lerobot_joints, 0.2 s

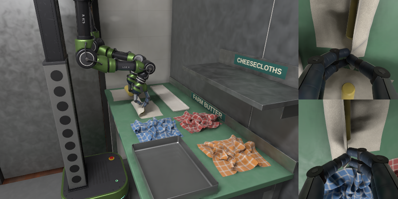R joints -3 -11 93 2 -113 3, 349 -206 879, 17 0 -99, 99 0 17, 0, tips 0 -6 142, 12 6 145, -12 6 144. L joints -38 2 80 19 -106 39, 357 -16 880, 17 0 -99, -99 0 -17, 0, tips 0 5 142, 12 -6 144, -12 -6 144. Torso joints 827. Base. Camera 36 -1312 1393, 28 88 -39, 95 -31 -1
{"right_j1.pos": -2.8, "right_j2.pos": -10.9, "right_j3.pos": 93.4, "right_j4.pos": 1.6, "right_j5.pos": -112.6, "right_j6.pos": 2.9, "right_grip.pos": 0, "right_thumb_x.pos": 0.0, "right_thumb_y.pos": -5.5, "right_thumb_z.pos": 142.4, "right_index_x.pos": 11.5, "right_index_y.pos": 6.0, "right_index_z.pos": 144.6, "right_middle_x.pos": -11.5, "right_middle_y.pos": 5.8, "right_middle_z.pos": 144.3, "left_j1.pos": -37.6, "left_j2.pos": 2.4, "left_j3.pos": 79.7, "left_j4.pos": 18.5, "left_j5.pos": -106.0, "left_j6.pos": 38.9, "left_grip.pos": 0, "left_thumb_x.pos": 0.0, "left_thumb_y.pos": 5.0, "left_thumb_z.pos": 141.6, "left_index_x.pos": 11.5, "left_index_y.pos": -5.7, "left_index_z.pos": 143.9, "left_middle_x.pos": -11.5, "left_middle_y.pos": -6.1, "left_middle_z.pos": 144.2, "t1.pos": 827.4, "forward.pos": 0.0, "left.pos": 0.0, "turn_left.pos": 0.0}

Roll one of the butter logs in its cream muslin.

{"right_j1.pos": -2.7, "right_j2.pos": -6.2, "right_j3.pos": 86.8, "right_j4.pos": 1.4, "right_j5.pos": -113.3, "right_j6.pos": 2.8, "right_grip.pos": 0, "right_thumb_x.pos": 0.0, "right_thumb_y.pos": 8.2, "right_thumb_z.pos": 135.3, "right_index_x.pos": 11.5, "right_index_y.pos": -5.7, "right_index_z.pos": 139.5, "right_middle_x.pos": -11.5, "right_middle_y.pos": -5.1, "right_middle_z.pos": 139.3, "left_j1.pos": -35.4, "left_j2.pos": 6.6, "left_j3.pos": 72.6, "left_j4.pos": 18.6, "left_j5.pos": -105.8, "left_j6.pos": 36.3, "left_grip.pos": 0, "left_thumb_x.pos": 0.0, "left_thumb_y.pos": -7.3, "left_thumb_z.pos": 135.1, "left_index_x.pos": 11.5, "left_index_y.pos": 3.2, "left_index_z.pos": 139.7, "left_middle_x.pos": -11.5, "left_middle_y.pos": 3.5, "left_middle_z.pos": 139.7, "t1.pos": 827.4, "forward.pos": 0.1, "left.pos": 0.0, "turn_left.pos": 0.0}
